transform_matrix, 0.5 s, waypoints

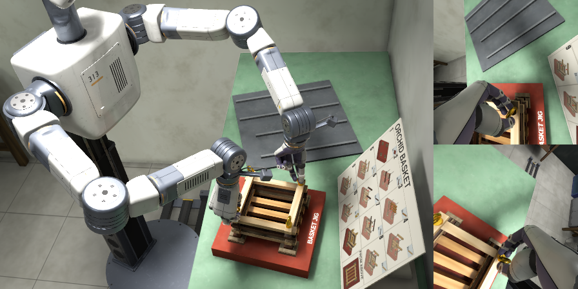R 523 -50 175, -12 46 -88, 8 -88 -47, 13, tips 15 32 125, 24 58 126, 7 63 126, -10 40 66, -21 39 59. L 636 130 175, 30 -36 -88, 65 -59 47, 11, tips 15 -33 125, 24 -60 126, 7 -58 126, -10 -40 66, -21 -39 60. Base. Camera 968 -679 1198, -43 57 -70, 86 49 -12
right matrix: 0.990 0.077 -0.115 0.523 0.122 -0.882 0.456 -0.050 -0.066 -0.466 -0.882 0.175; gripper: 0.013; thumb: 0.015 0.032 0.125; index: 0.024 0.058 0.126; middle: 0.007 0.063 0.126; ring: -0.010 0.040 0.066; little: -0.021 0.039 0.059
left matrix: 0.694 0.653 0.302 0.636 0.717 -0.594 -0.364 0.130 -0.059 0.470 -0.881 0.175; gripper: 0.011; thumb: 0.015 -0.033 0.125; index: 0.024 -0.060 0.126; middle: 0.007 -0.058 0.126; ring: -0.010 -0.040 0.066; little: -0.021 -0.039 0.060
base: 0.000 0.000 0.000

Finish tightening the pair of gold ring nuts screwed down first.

right matrix: 0.863 -0.471 0.183 0.522 -0.501 -0.751 0.430 -0.052 -0.065 -0.463 -0.884 0.175; gripper: 0.000; thumb: 0.017 0.045 0.121; index: 0.023 0.053 0.123; middle: 0.006 0.055 0.123; ring: -0.010 0.040 0.062; little: -0.020 0.039 0.056
left matrix: 0.950 0.299 0.091 0.635 0.307 -0.834 -0.459 0.132 -0.061 0.464 -0.884 0.174; gripper: 0.000; thumb: 0.016 -0.044 0.121; index: 0.023 -0.055 0.124; middle: 0.006 -0.054 0.123; ring: -0.010 -0.040 0.061; little: -0.020 -0.039 0.055
